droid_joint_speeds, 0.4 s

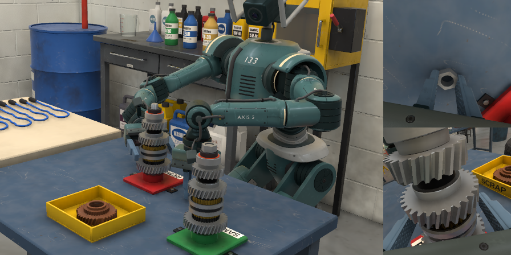R joints 72 -4 -78 59 -58 28 -57, 526 263 887, 10 96 -26, 100 -10 0, 92. L joints 91 66 -94 91 91 -87 -113, 473 394 816, 0 -1 -100, 67 -74 1, 26. Torso joints 259. Base. Camera 1039 1483 1362, -43 -85 -29, -90 44 4

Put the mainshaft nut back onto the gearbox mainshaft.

[0.00, 0.24, -0.02, 0.28, -0.01, -0.03, 0.07, 0.17, 0.08, 0.03, 0.06, 0.09, 0.03, -0.12, 0.49, 1.00, 0.000, 0.000, 0.000, 0.000]
